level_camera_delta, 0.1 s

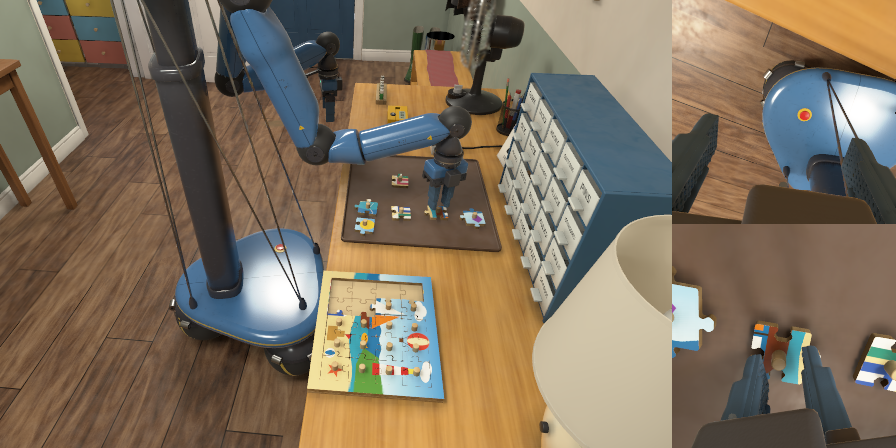R 268 702 926, -1 100 0, -95 -1 -33, 28. L -23 697 1434, 0 100 0, 13 0 -99, 94. Base. Camera 750, 0 64 77, 100 0 0

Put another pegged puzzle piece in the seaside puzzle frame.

R503502506500499499500 L500500500 B500500500
